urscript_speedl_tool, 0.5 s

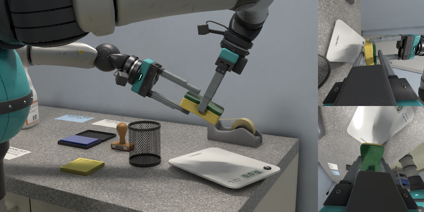R 104 203 962, -43 90 11, -25 0 -97, 55. L 71 197 971, 87 43 -23, 42 -90 -10, 43. Camera 362, 0 21 98, 100 1 0

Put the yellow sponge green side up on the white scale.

speedl(in_tool([0.004, 0.000, 0.006, 0.01, 0.03, -0.01]), a=5) # right
rq_move(83) # right
speedl(in_tool([-0.001, 0.000, -0.060, 0.00, 0.00, 0.00]), a=5) # left
rq_move(37) # left
